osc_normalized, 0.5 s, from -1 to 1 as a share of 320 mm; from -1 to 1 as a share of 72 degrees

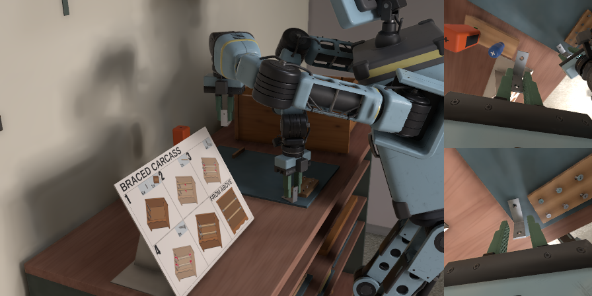R 323 97 43, -1 1 -100, -59 -81 0, 33. L 522 116 277, 1 0 -100, -100 3 -1, 19. Base. Camera 205 1553 750, 21 -91 -36, -98 -21 -2

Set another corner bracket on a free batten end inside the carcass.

[-0.001, 0.004, -0.009, 0.000, 0.000, 0.000, 0.39, 0.000, 0.000, 0.000, 0.000, 0.000, 0.000, 0.99, 0.000, 0.000, 0.000]
